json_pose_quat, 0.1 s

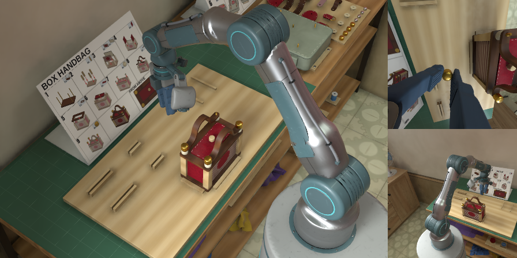R 584 17 159, -15 4 -99, -96 24 16, 20. Camera -260 774 1404, 45 -46 -76, -71 -70 0
{"arm": {"position": [0.584, 0.017, 0.159], "rotation": [0.048, 0.614, -0.786, -0.064], "gripper": 0.020}}

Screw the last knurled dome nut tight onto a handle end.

{"arm": {"position": [0.549, -0.014, 0.188], "rotation": [0.066, 0.754, -0.651, -0.053], "gripper": 0.000}}
